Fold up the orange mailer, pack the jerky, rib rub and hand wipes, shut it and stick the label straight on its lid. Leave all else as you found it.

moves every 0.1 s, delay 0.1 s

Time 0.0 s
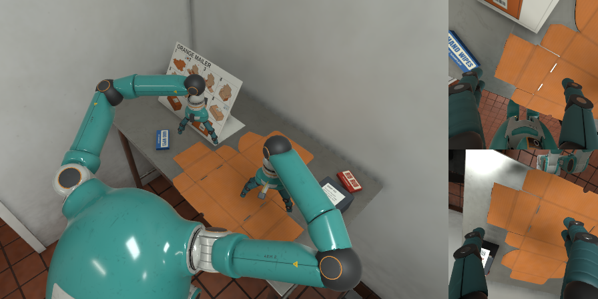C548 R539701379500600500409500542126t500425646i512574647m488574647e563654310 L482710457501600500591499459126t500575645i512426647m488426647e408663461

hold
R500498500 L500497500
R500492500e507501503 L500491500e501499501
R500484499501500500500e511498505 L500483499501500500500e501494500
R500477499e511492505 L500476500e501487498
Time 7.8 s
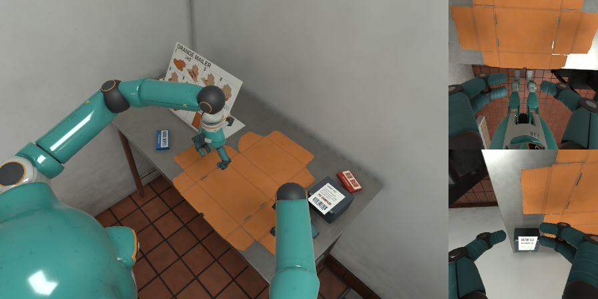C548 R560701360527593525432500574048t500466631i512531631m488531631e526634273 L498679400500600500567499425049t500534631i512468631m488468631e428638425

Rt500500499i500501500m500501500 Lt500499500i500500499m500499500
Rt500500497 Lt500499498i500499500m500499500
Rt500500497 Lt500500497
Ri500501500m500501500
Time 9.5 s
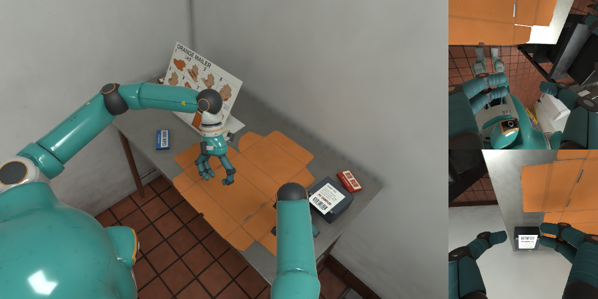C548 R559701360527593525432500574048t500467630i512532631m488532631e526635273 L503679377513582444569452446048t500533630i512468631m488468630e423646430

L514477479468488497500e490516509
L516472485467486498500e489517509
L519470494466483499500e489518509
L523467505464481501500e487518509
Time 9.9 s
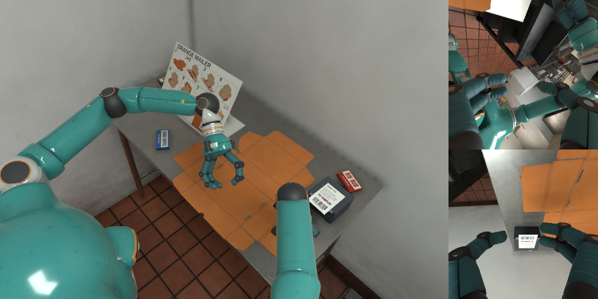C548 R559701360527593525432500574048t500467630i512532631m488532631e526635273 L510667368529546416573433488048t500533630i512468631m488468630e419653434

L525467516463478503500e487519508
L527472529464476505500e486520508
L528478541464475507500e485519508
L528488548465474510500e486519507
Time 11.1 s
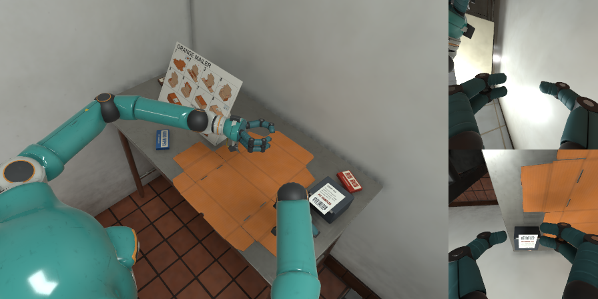C548 R560700360527593525432500574048t500467630i512532631m488532631e526635273 L543661408597504475523523595048t500533630i512468631m488468630e412657438

L489512541509483520500e491476502
L482514537510486522500e490476502
L477515532509489523500e491478502
L472514526508492523500e490479501
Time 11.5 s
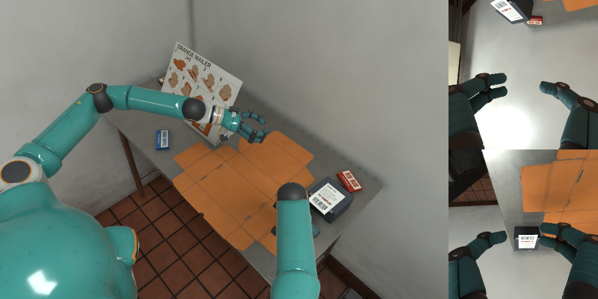C548 R559701360527593525432500574048t500467630i512532631m488532631e526635273 L537668426593536501494513599048t500533630i512468631m488468630e407648439

L467514522505494523500e489481501
L463516520501494522500e487486502
L457525523495491521500e483496505
L451530528488487518500e476504508
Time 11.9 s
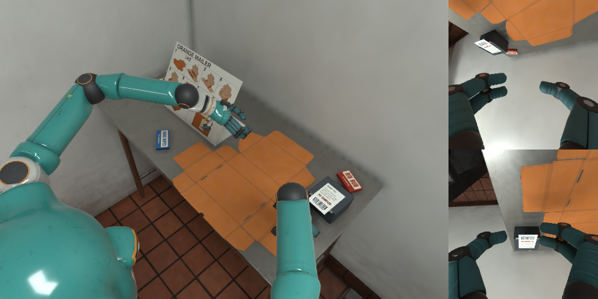C548 R559701360527593525432500574048t500467630i512532631m488532631e526635273 L521677436575565512482504598048t500533630i512468631m488468630e401642440

L446534530484483516500e472510509
L448533527485483514500e472512508
R500500500 L454527520487485512500e476511506
L461522514489487510500e480508504
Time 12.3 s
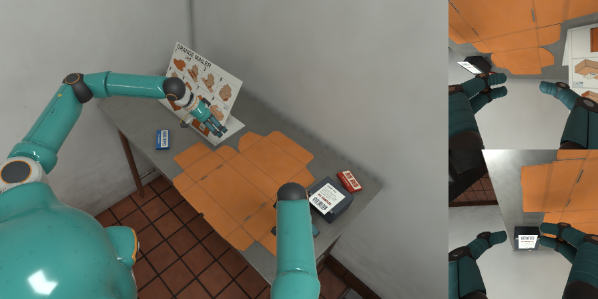C548 R559700360527593525432500574048t500467630i512532631m488532631e526635273 L498691448556582511457517589048t500533630i512468631m488468630e388647444

L468517511491490508500e484506503
L475512508493492507500e488504502
L483509504496495505500e493504501
L491503502498497502500
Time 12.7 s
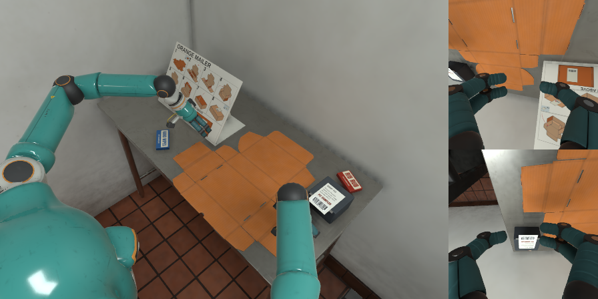C548 R559701360527593525432500574048t500467630i512532631m488532631e526635273 L484698452544589507442522579048t500533630i512468631m488468630e382649445

L497501501499499501500
hold
hold
hold
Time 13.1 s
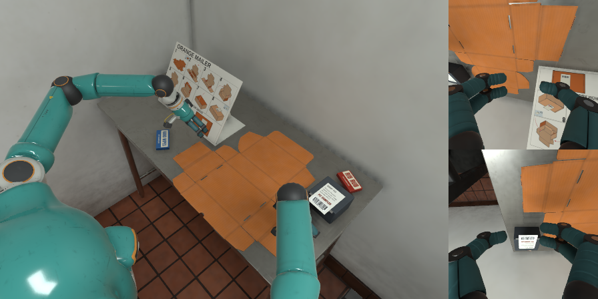C548 R560701360527593525432500574048t500467630i512532631m488532631e526635273 L483699452543590507441523577048t500533630i512468631m488468630e382649445

hold
R500499499
R501498498
R502497497500501500500
R503495495500502499500
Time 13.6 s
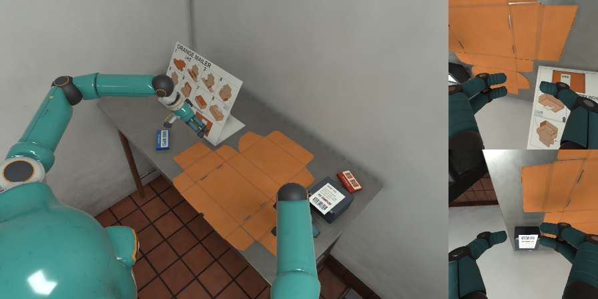C548 R560700359527593525433500574048t500467630i512532631m488532631e526634272 L483699452543590507441523577048t500533630i512468631m488468630e382649445

R504493493500502499500e498492496
R504492491500502499500e497490495
R504490489500502499500e497491493
R505487487500503499500e496489492
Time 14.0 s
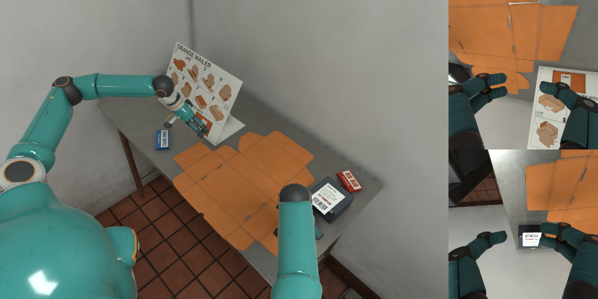C548 R562697356530592524435501576048t500467630i512532631m488532631e525631269 L483699452543590507441523577048t500533630i512468631m488468630e382649445

R506489485499504499500e495489490
R506487484500505499500e495489489
R506485483501505500500e493486487
R506487480500505500500e494489486
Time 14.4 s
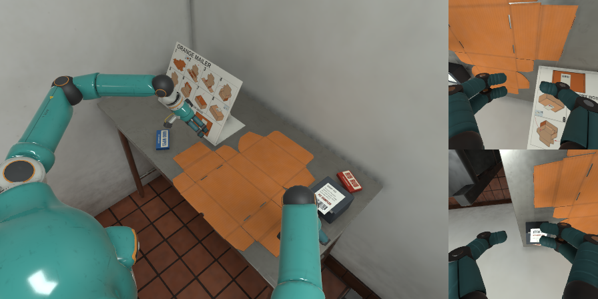C548 R564691349532592523440501580048t500467630i512532631m488532631e523626265 L483699452543590507441523577048t500533630i512468631m488468630e382649445

R506484478501506500500e494489484
R505486476501507501500e492489482 Le500500500
R504486476502507502500e491490481
R503488475503507502500e491492479
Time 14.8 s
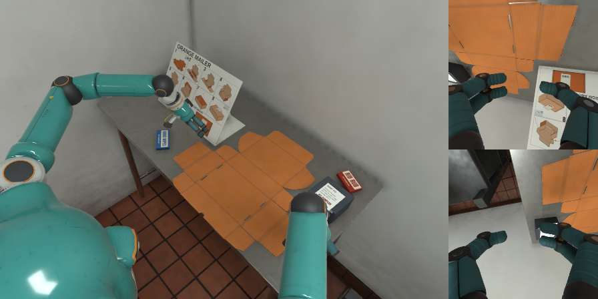C548 R567685339534592521448500585048t500467630i512532631m488532631e519621257 L483699452543590507441523578048t500533630i512468631m488468630e382649445

R502488474503508502500e491493479
R501490474504508504500e491495478
R499493474505508505500e491497477
R497494475505508506500e491499477
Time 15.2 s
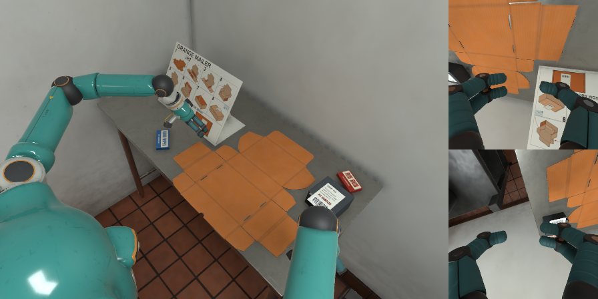C548 R567680328532592523458492591048t500467630i512532631m488532631e515619246 L483698452543590507441523577048t500533630i512468631m488468630e382649445

R495498477505508507500e492503477
R493500479507508508500e493506477
R491502482507507509500e494509477 L500499500
R490503485508506509500e495511478
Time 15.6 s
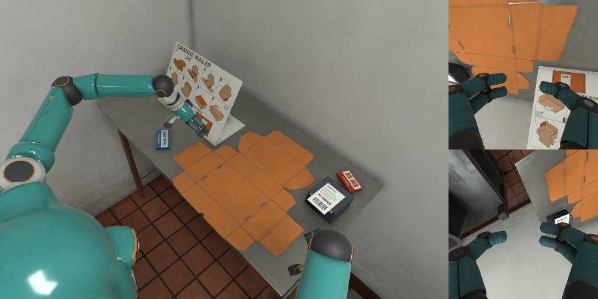C548 R565679318525593529471479593048t500467630i512532631m488532631e512622236 L483699452543590507441523577048t500533630i512468631m488468630e382649445

R490507488508505509500e497513481
R492508491508505509500e499516483
R494509493507504508500e501519485
R498510495506503506500e503521487
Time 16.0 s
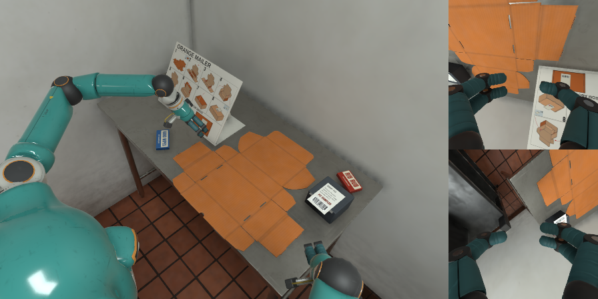C548 R561682314515591538483465592048t500467630i512532631m488532631e512629227 L483698452543590507441523577048t500533630i512468631m488468630e382649445

R502511497505502504500e505522490
R505512499504501503500e508524492
R508513502503500501500e510526497
R509514507503499500500e512527501
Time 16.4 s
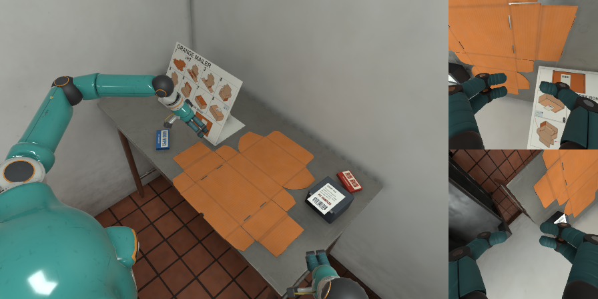C548 R562686313511589544487457589048t500467630i512532631m488532631e514639224 L483699452543590507441523577048t500533630i512468631m488468630e382649445

R509517511502498499500e513525505
R508516515500497498500e514522509
R505513520500496498500e516521513
R503513523499495498500e516519517 Le500500500
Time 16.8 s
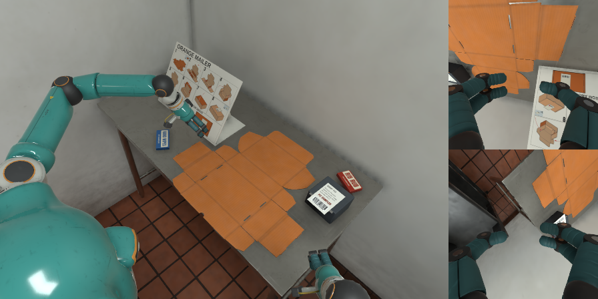C548 R565693318511588547483456588048t500467630i512532631m488532631e521650228 L483698452543590507441522577048t500533630i512468631m488468630e382649445

R502513527499494497500e516517520
R500509530499494496500e515512522
R498508531498494496500e515509525
R497504532497493495500e514505526
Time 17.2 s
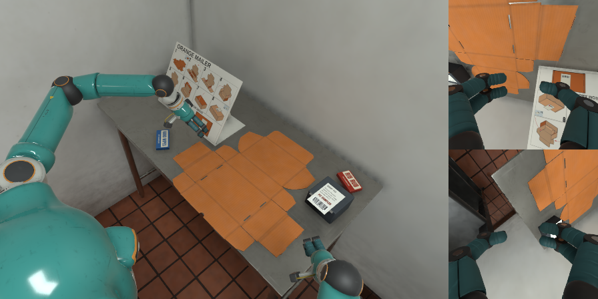C548 R565698330510588546473458587048t500467630i512532631m488532631e528656238 L483698452543590507441522577048t500533630i512468631m488468630e382649445

R495505533497492495500e514504529
R495501533497492494500e512500528
R494498531496493493500e510496528
R493498530496493493500e509495528
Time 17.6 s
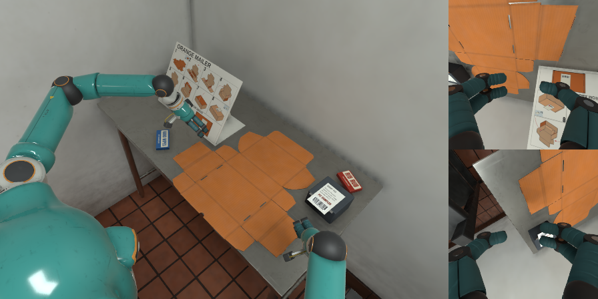C548 R563699345512590543460465585048t500467630i512532631m488532631e533656251 L483699452543590507441522577048t500533630i512468631m488468630e382649445

R493495530496493492500e507493527
R494495528496493492500e506492527
R495492526497493492500e504490524
R494494523497494492500e503490523
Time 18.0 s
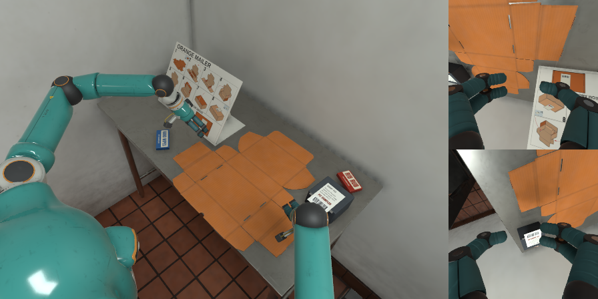C548 R561697357519590539447476581048t500467630i512532631m488532631e536652263 L483698452543590507441522577048t500533630i512468631m488468630e382649445

R494492521497495491500e502489521
R494491519497495492500e501489520
R495491517497495493500e500489518
R497491515497496493500e500490517
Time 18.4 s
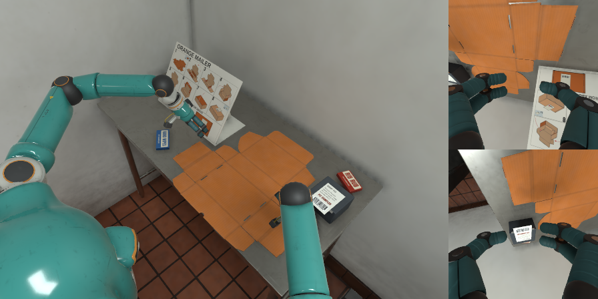C548 R558694366527589536438487578048t500467630i512532631m488532631e536647272 L483699452543590507441522577048t500533630i512468631m488468630e382649445

R497493513497497493500e499490515
R497493511498498494500e499491512
R498491510499498495500e498491509
R498497507498498496500e499495508
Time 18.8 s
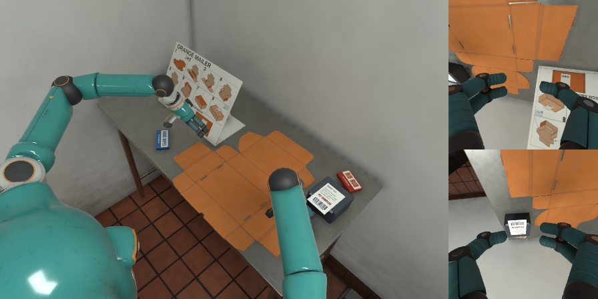C548 R557690371534588534434496575048t500467630i512532631m488532631e536644277 L483698452543590507441523577048t500533630i512468631m488468630e382649445

R499495506499498497500e499495505
R499499503499499498500
R500498502
hold
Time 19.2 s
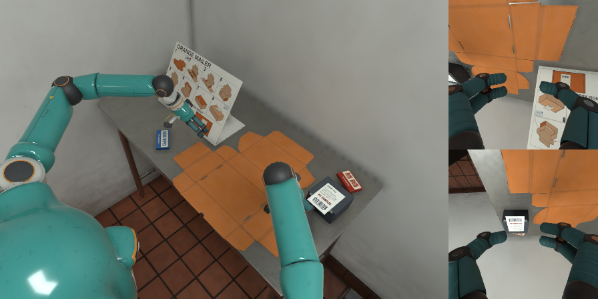C548 R557689373537587534432500574048t500467630i512532631m488532631e535642279 L483699452543590507441523577048t500533630i512468631m488468630e382649445

hold
R505507501 L504506506
R511515503 L508513514
R520525507 L513522523
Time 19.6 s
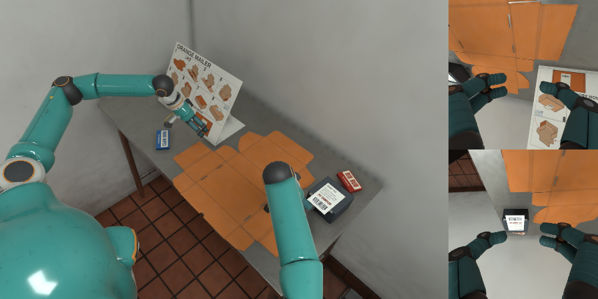C548 R558691374537587534432500574048t500467630i512532631m488532631e536644280 L484700454543590507441523578048t500533630i512468631m488468630e384651445

R526532509 L516526529
R528536510 L514523525
R528534509501499500500 L510515517
R522526506 L505507509
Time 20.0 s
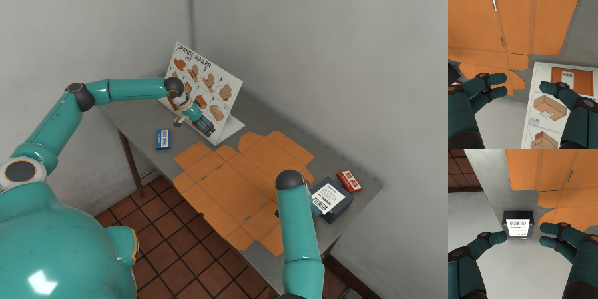C548 R570705378536587533432500574048t500467630i512532631m488532631e536652285 L490710465543590506441523577048t500533630i512468631m488468630e392657444

R514518504
R506509503
hold
hold
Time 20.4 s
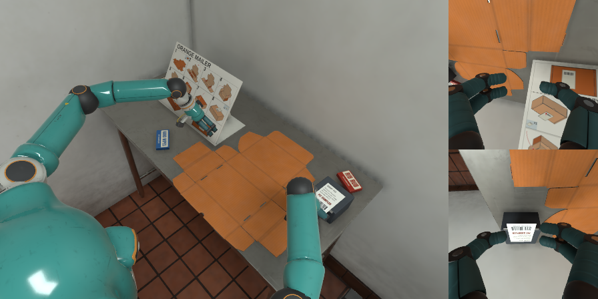C548 R575711380536587534432500573048t500467630i512532631m488532631e536655287 L491711466543590507441523577048t500533630i512468631m488468630e392657444

hold
R502506501 L501505501
R503513502 L503512501
R505523504e499508507 L505522502
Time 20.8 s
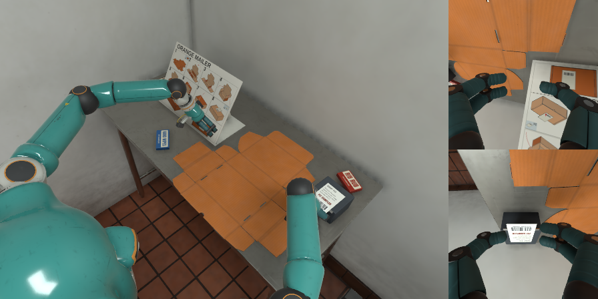C548 R575714380536587534432499573048t500467630i512532631m488532631e536657288 L491714466543590507441523577048t500533630i512468631m488468630e393659444

R507528505 L506528503
R507531505 L506530503
R506532505500501500500 L506531502
R507532506 L507530503501500500500e510512497
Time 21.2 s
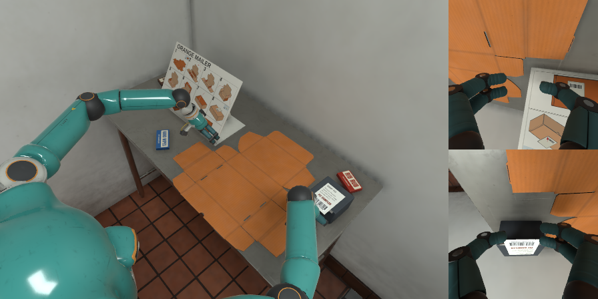C548 R578727383536587534432499574048t500467630i512532631m488532631e535663292 L494726467543590506441523577048t500533630i512468631m488468630e397666443

R507530505500500499500 L506530503
R505528504 L505526502
R504522503 L503521501
R502518501 L502517500
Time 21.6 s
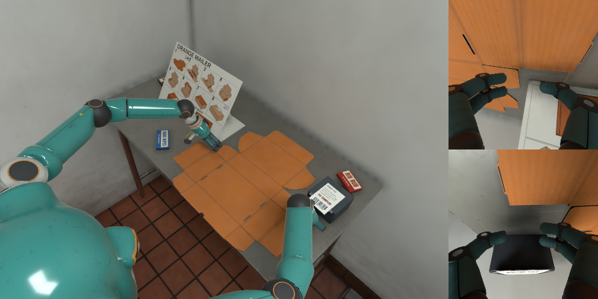C548 R581739385537586534432500573048t500467630i512532631m488532631e534670297 L496738468543590507441522578048t500533630i512468631m488468630e400671441

R500513500 L501513500
R499507500 L500506500
hold
Ri500501502 L500503500
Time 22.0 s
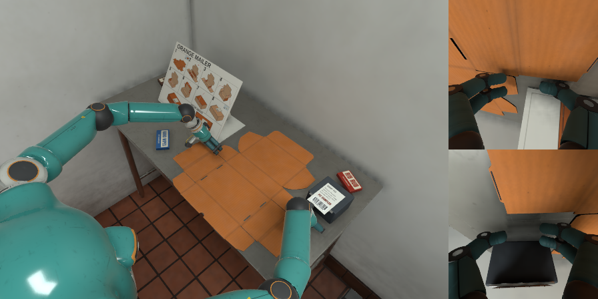C548 R581741385537586535432499574047t500467630i512531629m488532631e533672297 L496741468543590507441522578047t500532629i512468631m488468630e401673441

R500506498
R499505497i500502503 L499503499
R496505494 L494503494
R492504491i500502504 L489503489t500502501
R488504487i500503504 L484503485
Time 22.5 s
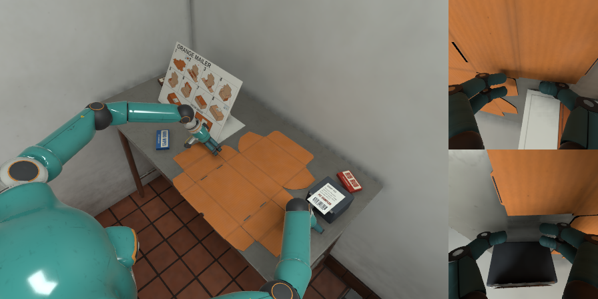C548 R579741383537586535432499574047t500467630i512531629m488532631e534672295 L494741466543590508441521578047t500532629i512468631m488468630e398672442

R485504485e504493484 L481503483
R483504484 L480503482
R482504483i500504503 L480503482t500502502
R481505482 L484504485t500502502
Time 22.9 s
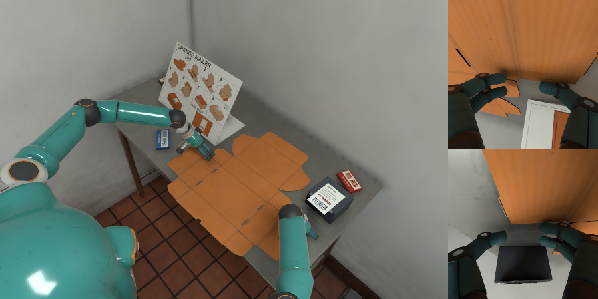C548 R573741377537586535432499574048t500467630i512531631m488532631e536669287 L486741459543590508441521578047t500533629i512468631m488468630e389670444

R482505482 L488504489
R485505485 L493504494
R489505490 Lt500502502
R494505494i500503502 L498504499
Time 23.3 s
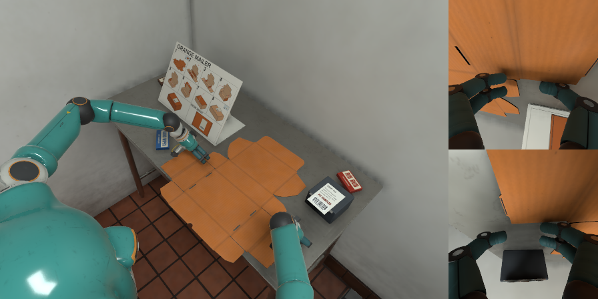C548 R567741372537586535432499574048t500467630i512532631m488532631e537668281 L484741457543590508441521578048t500533629i512468631m488468630e386669445

R497505496498501500500
Lt500503502
hold
R499503498 L498503499
R499496499 L498495499e499494501
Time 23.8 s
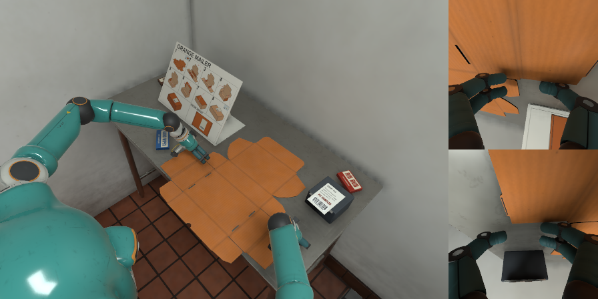C548 R566741371537586534433499574048t500467630i512533631m488532631e537667281 L484741457543590508441521578048t500533629i512468631m488468630e386669445

R499486499i500502501 L499485499499500500500e497489502
R498471501 L500471498500502500500e496484502
R494462502499499501500i500498499 L497465494501504501500t500499499e495481501
R483464507496500505500i500498498 L494470485504510503500t500498498
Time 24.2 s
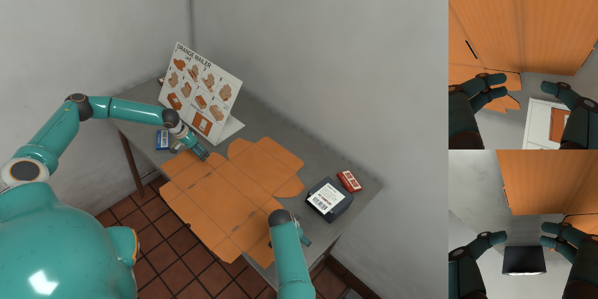C548 R566733371537587533433500574049t500467630i512535632m488532631e537662279 L483732456543590507443521579050t500535631i512468631m488468630e384663445

R470472513492500508500 L489480474507517506500
R462477518490500510500i500499499 L486488467510522508500
R458476520490500512500 L485489464512525509500
R456477520489500512500e492485538 L485491462512526509500
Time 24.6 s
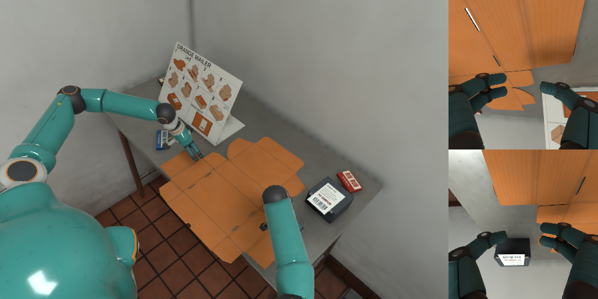C548 R552720377526594523433500574048t500467630i512532631m488532631e536656291 L478723444537593508465506594048t500533629i512468631m488468630e382657445

R456477520489500512500 L485490462511526509500
R457477520489500512500 L484490462511526509500
R459479519490500512500 L484491462511526509500
R466484515492500510500 L484491461511526509500e513486497
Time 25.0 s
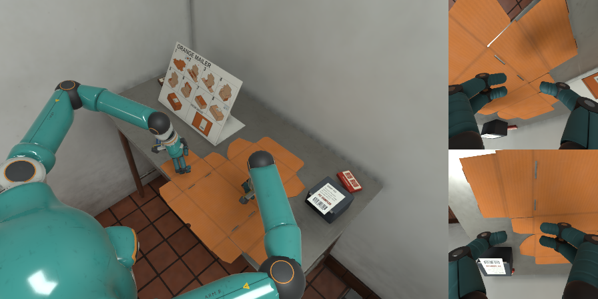C548 R532709385508599507433500574048t500467630i512532631m488532631e530650308 L471719427528595513505486599048t500533629i512468631m488468630e384652445

R477489510494500507500 L485490462511526509500
R488494505 L485490461512526510500
R496499501499500501500 L485491463511524509500
R500501500 L488493470509520507500
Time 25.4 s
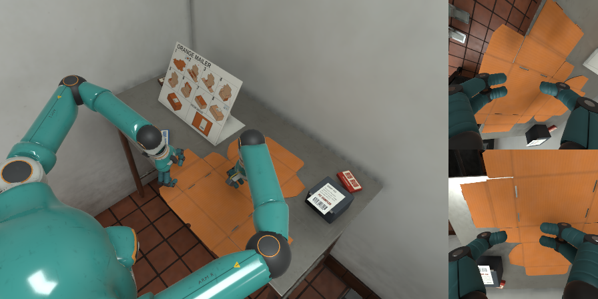C548 R523705389500600500433500574048t500467630i512532631m488532631e527649314 L464714410522596520545472585048t500533629i512468631m488468630e393646443

L491495480506514505500
L496498490503507503500
L499500497
hold
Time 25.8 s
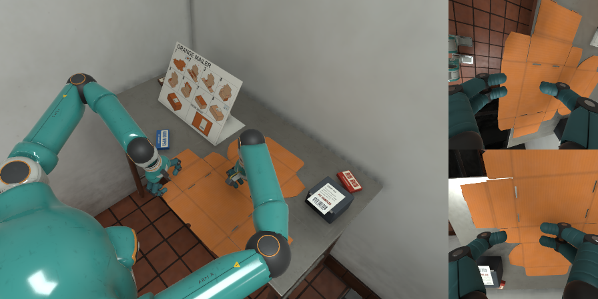C548 R523705389500600500433500574048t500467630i512532631m488532631e527649314 L460712403520595525561468573048t500533629i512468631m488468630e397645442

hold
R499507502
R498515504
R497525506
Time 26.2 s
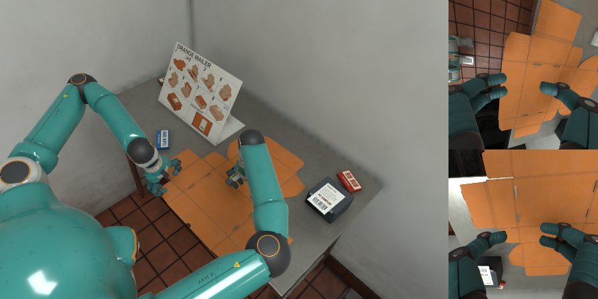C548 R523707389500600500433500574048t500467630i512532631m488532631e527651315 L461712403520595524561469573048t500533629i512468631m488468630e397645442

R497531508 L500502500
R496533509500499500500e495515510 L502508496500502499500
R496533509e495514510 L504517491501504499500
R496533509 L506528487502506498500
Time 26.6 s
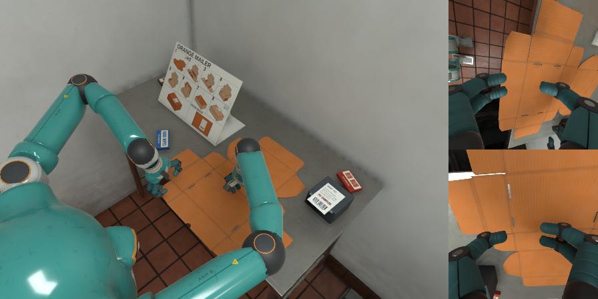C548 R521720393500600500432500573048t500467630i512532631m488532631e525658319 L461714402521595524562468572048t500533629i512468631m488468630e399647442

R496535509 L507536484503507497500
R496532510 L508537484503507496500
R495532508500499500500 L507537485503507497500
R496528506 L504535491
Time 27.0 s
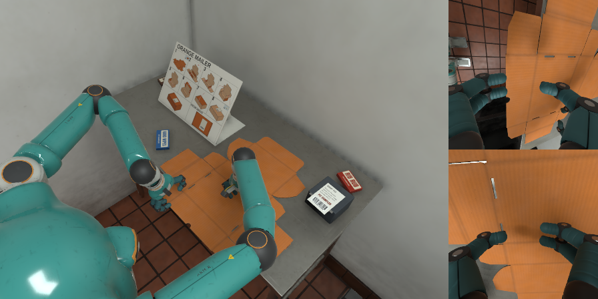C548 R520735397500600500432500573048t500467630i512532631m488532631e522666324 L465730395527593526567462564048t500533629i512468631m488468630e408659440

R498523504 L502531497
R499518502 L503526502e502514498
R500514500 L506519506
R500511499 L511510510
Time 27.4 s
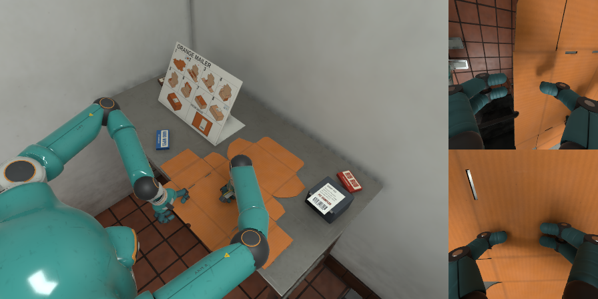C548 R519743398500600500431500573047t500467629i512532630m488531630e520670325 L466742394529592526568461562048t500533629i512468631m488468630e409666438

R500511499 L514501513
Rm500501502 L512485511
Ri500501502 L508472507499500500500
Rt500501502i500501503 L510467509498501502500
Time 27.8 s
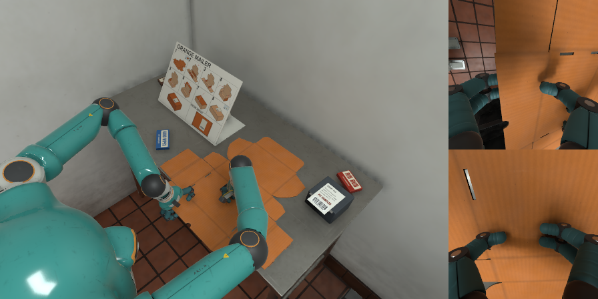C548 R519743398500600500431500573048t500466628i512531629m488531629e520670325 L471740398528592526568462562049t500533629i512467631m488467631e408662439

Rt500501503m500502503 L515468513496500504500i500502499
Ri500501504 L521473518495500505500m500503499
Rm500503504 L525480522495500505500i500504499
Rt500501503i500502504 L528488524495500505500m500504499
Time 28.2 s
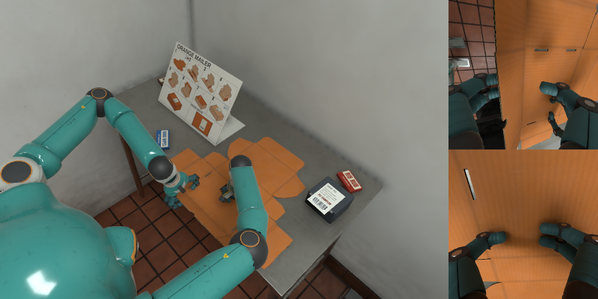C548 R519743399500600501432500573047t500467629i512531630m488531630e520670325 L476729404523595520571470564051t500533629i512465631m488465631e408654439

L529497525495500506500i500505499m500505499
L528506525495500505500i500505499m500505499
L526512523496500504500i500505498
Rm500504503 L520515518497500503500m500504499
